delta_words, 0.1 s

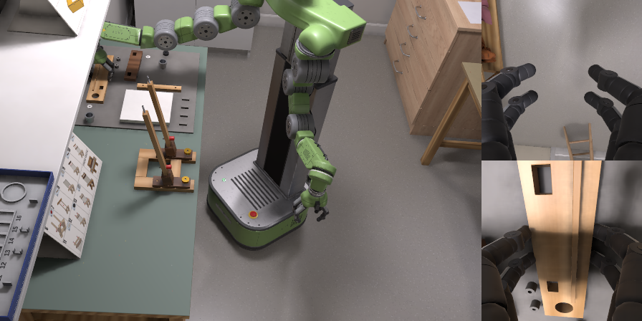R -458 1552 1766, 9 100 0, -100 9 -1, 64, tips 18 -40 146, 18 40 146, -18 40 146, -18 -40 146. L 410 1591 1125, 0 100 0, 99 0 13, 59, tips 19 38 146, 18 -38 146, -18 -38 146, -18 38 146. Base. Camera 1579, 7 76 65, 100 -10 0

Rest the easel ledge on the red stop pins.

R right 1 up 9 tipaway 0 close 15t500526493i500462489m500462488r500538488 L right 0 open 1t500500500i500499500m500500500r500501500 B500500500
